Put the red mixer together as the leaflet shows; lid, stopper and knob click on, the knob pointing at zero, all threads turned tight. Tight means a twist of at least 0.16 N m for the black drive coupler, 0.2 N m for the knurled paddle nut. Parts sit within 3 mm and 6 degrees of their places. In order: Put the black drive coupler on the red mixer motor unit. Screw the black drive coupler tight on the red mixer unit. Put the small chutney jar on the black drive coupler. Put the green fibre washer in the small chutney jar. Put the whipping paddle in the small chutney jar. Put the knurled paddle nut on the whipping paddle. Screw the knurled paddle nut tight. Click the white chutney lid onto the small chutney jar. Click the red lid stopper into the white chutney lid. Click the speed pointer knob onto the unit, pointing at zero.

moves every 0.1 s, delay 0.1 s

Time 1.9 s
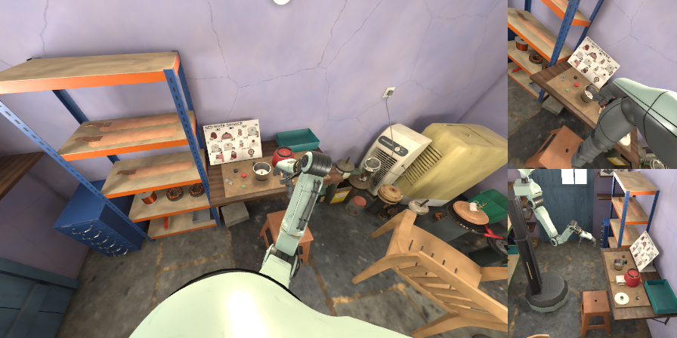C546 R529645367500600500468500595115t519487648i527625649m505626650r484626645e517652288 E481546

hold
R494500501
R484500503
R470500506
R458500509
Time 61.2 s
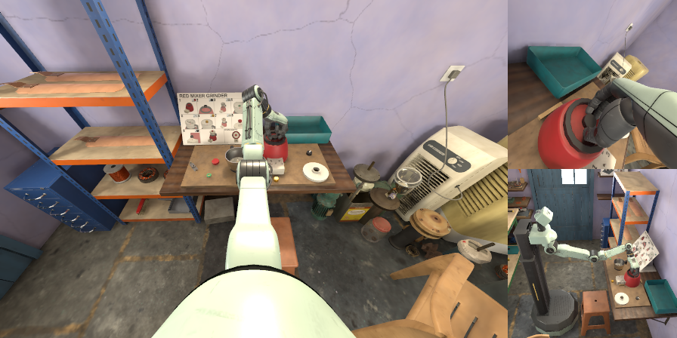C546 R524627432502600500595498532028t517532648i532578650m508579650r487550569e496598337 E500546

Rt502494500i500507500m500506500r500500503
Rt503493500i499505500m500505500r500499506
R500501501500499500500r500499507
R500501500500491500500t502495501r500499506
R500500500500481500500r500500504
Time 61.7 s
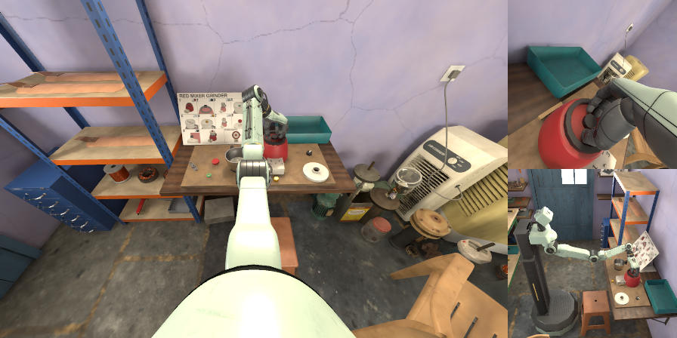C546 R524627433502600500595498532038t519527648i531584650m508584649r487549575e496599337 E500546

R501501500500471500500r500500503
R501501500500464500500t499501500r500500502
R501501499500462500500t499506499i500498499m500499500r500500501
R501501499500461501500t499510498i500496499m500497499r500500497
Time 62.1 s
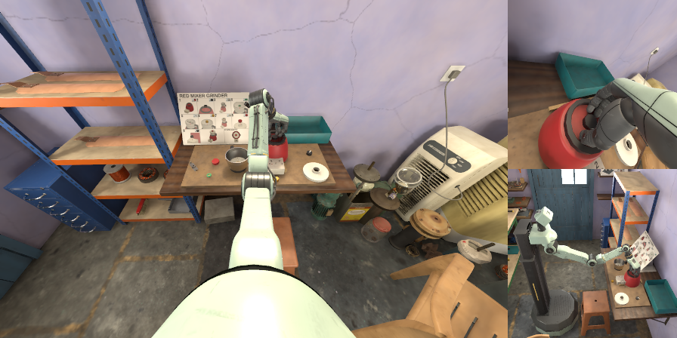C546 R524627433502600501574498568041t521524649i531584650m508584649r487548579e501610332 E500546

R501501500500460501500t500511498i500495499m500496499
R502500500501460501500t500507499r500500496
R502500500501460501500t499495502i500504501m500504502r500500503
R502500501501460501500i500505501
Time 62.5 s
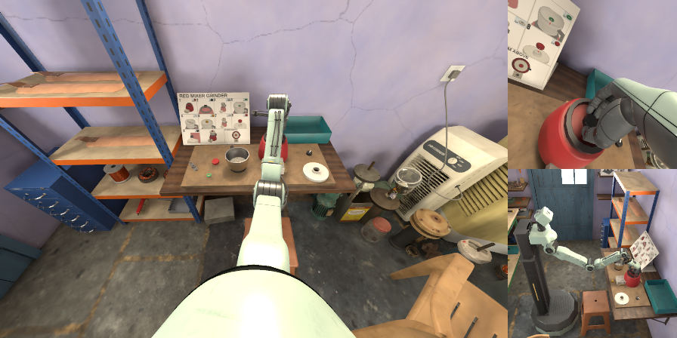C546 R524627432501600501521499598028t521533647i531579649m508580648r487548576e510615329 E500546

R503500501500461501500t497493501m500503501
R502501500500464501500
R501501500500468502500t498497500m500501500
R500501500500471502500t500504500i500498500m500499500
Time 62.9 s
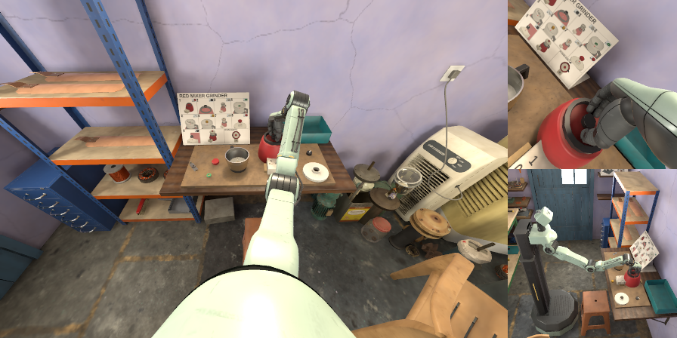C546 R525627433501600501463499593038t519527649i531584650m508583650r487548580e520607331 E500546

R501501501500475501500t500507500i500494500m500495500
R501501501500480500500
R500501500500489501500t500506500i500494500m500495500
R500501500500498501500t499505500i500499500m500495500
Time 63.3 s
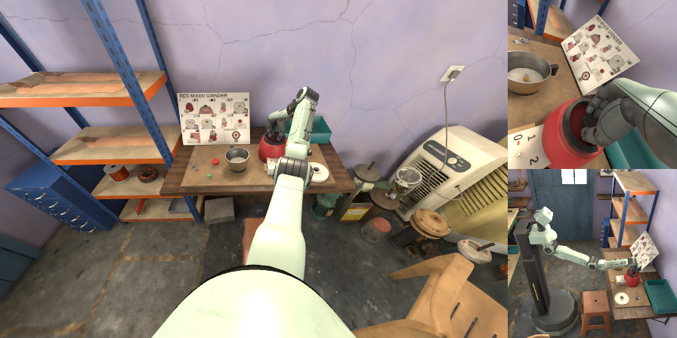C546 R525627433500600501431499572029t520531649i531580650m508580650r487548580e525592335 E500546

R500501500500509500500t500503499i500498499m500499500
R500501500500518500500t500506498i500496499m500499499r500500498
R500501500500525500500t502509497i499494498m500497498r500500496
R499501500501529500500t502510497
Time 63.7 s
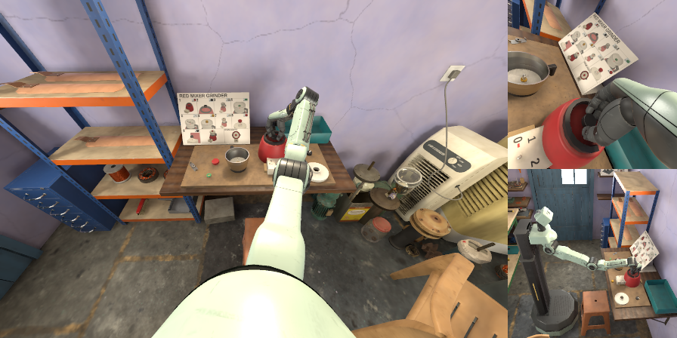C546 R525627433499600501439499579026t519533649i531579650m508578650r487548580e524597333 E500546

R499501500501531500500t502510498i499494499m500496499r500500496
R499500500500535500500t503510498i499494499r500500497
R499500501500538500500r500500497
R499501501500540499500r500501497
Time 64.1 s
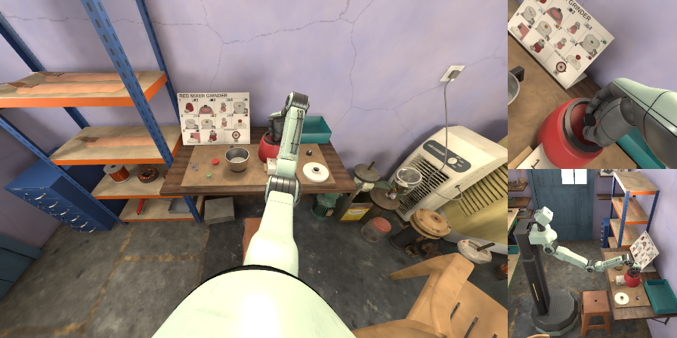C546 R525627432499600501483498599024t518534648i531578650m508577649r487548574e518611329 E500546

R498501501500541499500
R498501501500541499500t504510498r500501497
R498501501500540499500
R499501501500540499500r500501497
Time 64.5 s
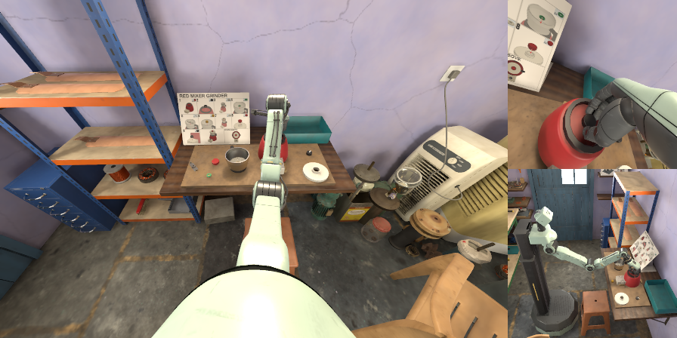C546 R525627432500600501543499590024t518534648i531577650m508576649r487550571e507615329 E500546

R499501502499540499500
R498501502499538499500t504508499i499496499m500498499
R499501502500531498500t501503500i500499500m500499500r500500501
R499501501500523498500t500500499i500501500m500501500
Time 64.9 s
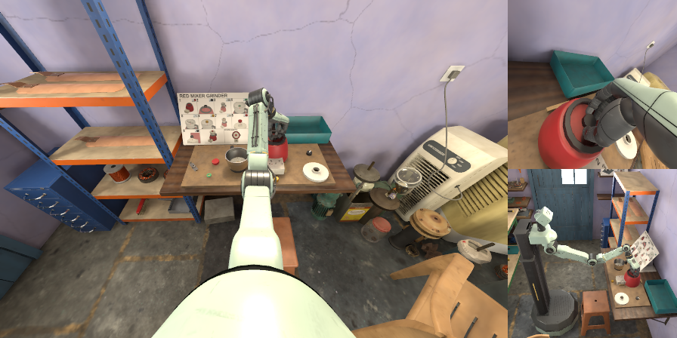C546 R525627432500600500586500550024t518533648i531577650m508576649r487550568e499605335 E500546

R499501501500513499500t501500500r500499501
Rt501499500i500501500m500501500
Rt502499500i500501500m500501500
Rt502497500i500503500m500503500
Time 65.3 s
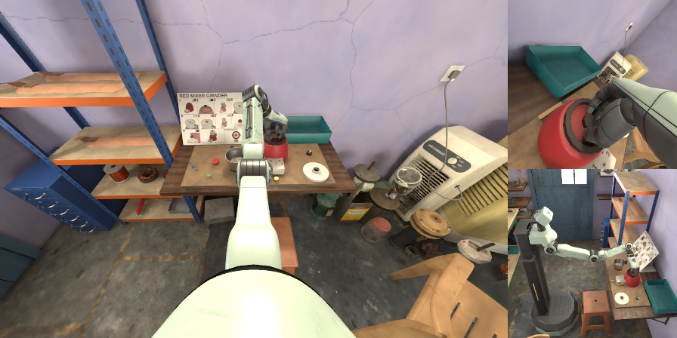C546 R525627432501600500595499531027t516532648i531578650m508578650r487550569e496598337 E500546

Rt503494500i500506500m500506500r500499503
Rt503494501r500499506
R500500500500498500500t503494501r500499507
R500500500500490500500r500500506
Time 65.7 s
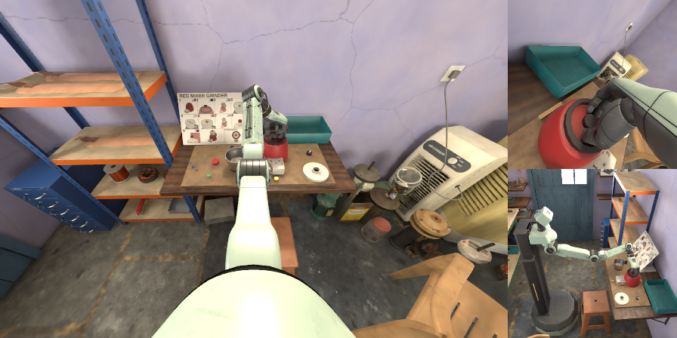C546 R524627433502600500595498531036t519529648i531584650m508583650r487549572e496598337 E500546

R500501500500480500500t502497500r500500504
R500501500500470500500r500500503
R501501499500464500500t500499500
R502501499501461500500t499499500
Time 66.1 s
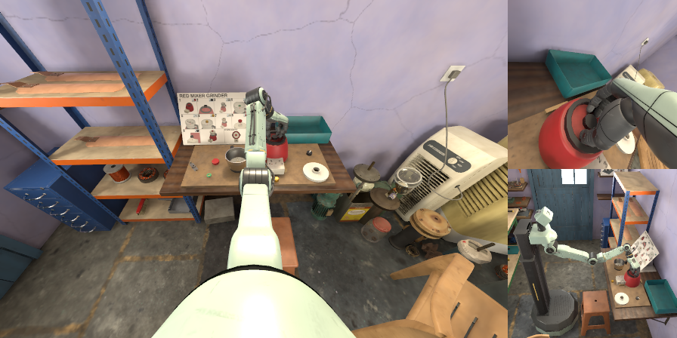C546 R524627433501600500582499557040t522525649i531585650m508584650r487548579e499607334 E500546

R501501500501460501500t498501500i500499500
R501501500500460501500t498505499i499497499m500498499r500500499
R502501500500460500500t499509499i499495499m500496499r500500496
R502501500500460501500t500510498m500496499
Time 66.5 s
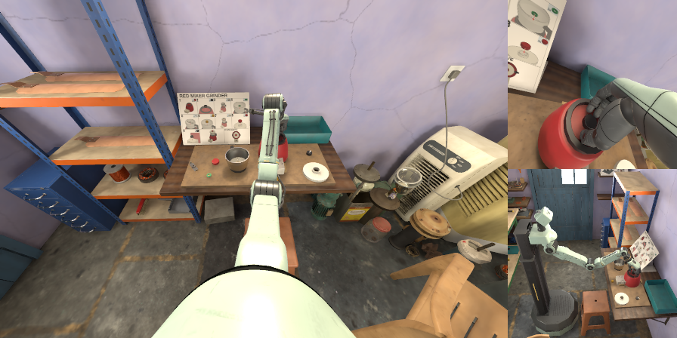C546 R524627433501600501535499594038t520526648i531583650m508583649r487548579e508615329 E500546

R502500500500460501500t500507499r500500496
R502500500501461501500t499496501i501504500m500504501r500500503
R502500501501464502500t498494502i501505501
R501500501500468502500t497493502r500500504
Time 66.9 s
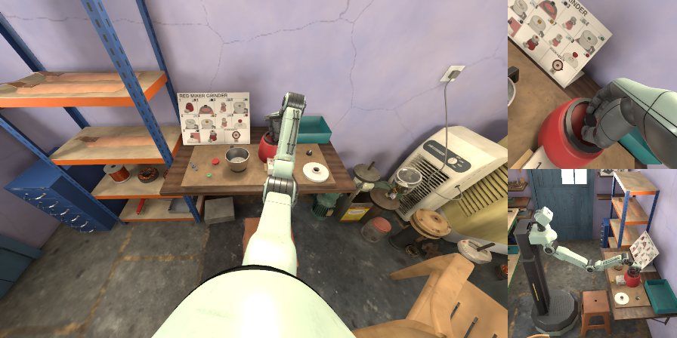C546 R525628432501600501475499597029t521532648i530580649m508580649r487548576e518610330 E500546

R501500501500471501500t498499501i500499501m500499501
R501501501500475501500t499506500i500495500m500496501
R501501500500481501500t500508499i500494499
R501501500500490501500t499508500i500493500m500495500
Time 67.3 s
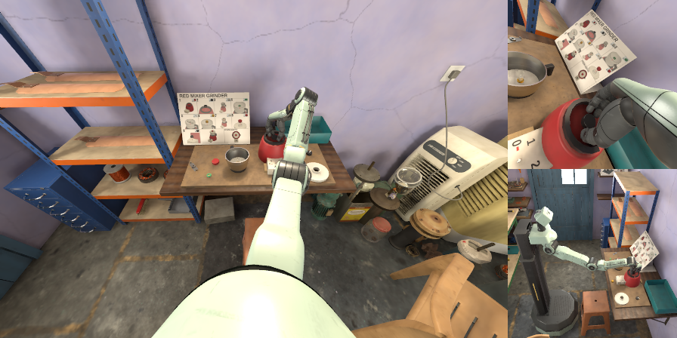C546 R525627433499600501435499576034t520529649i531582650m508582650r487548580e525595334 E500546

R500501500501499500500t499502500i500499500m500499500
R500501500501510500500t499505499i499498500m500498499r500500499
R500501500500519500500t500508497i499497498m500497498r500500497
R500501500500525500500t502510497i499495498m500496498r500500496
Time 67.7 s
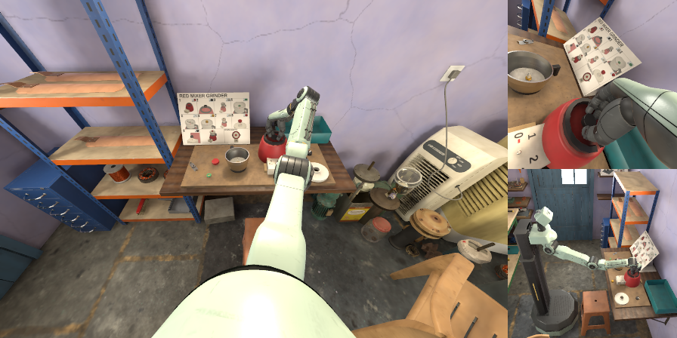C546 R525627433499600501434498575027t519533649i531579650m508578650r487548579e525595334 E500546

R499501501500529500500
R499501501500532500500t502510498i499494499m500496499r500500497
R499501501500536500500r500500497
R499501501500539500500i499495499r500500497
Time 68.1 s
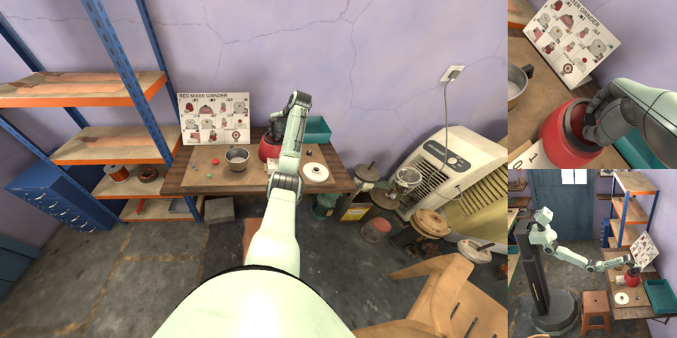C546 R525627433499600501471499596024t519534648i531578649m508577649r487548575e520609330 E500546

R499501501500540499500t503511498r500501497
R499501501500540499500r500501497
R499501501500541499500
R499501501500541499500t504511497r500501497
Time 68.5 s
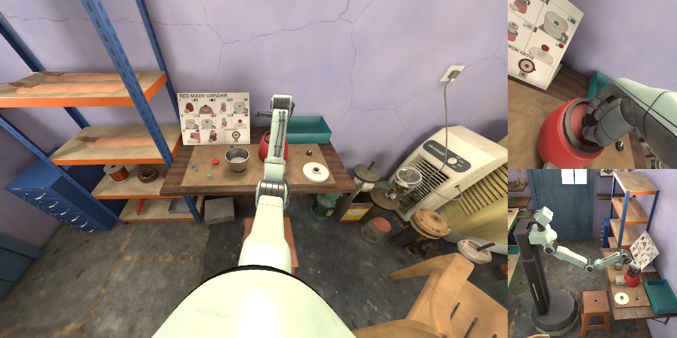C546 R525627432499600501530499595024t518534649i531578650m508577649r487549571e510615329 E500546

R499501501500540498500
R498501502500540498500
R499501502500538499500t503508498i500497499m500498499r500501499
R499501502500530499500t501502500i500499500m500499500r500500501
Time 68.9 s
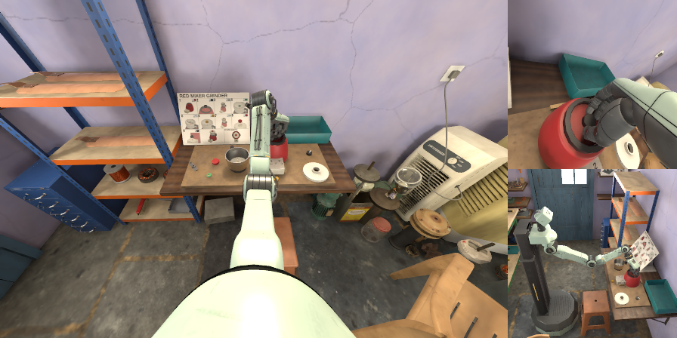C546 R525627432501600501580499560024t518534648i531578650m508577649r487550568e500608333 E500546

R499500501500522499500t500500501i500501500m500501500
R499500501500512499500t501500500
R500501501t501499500i500501500m500501500
Ri500502500m500501500
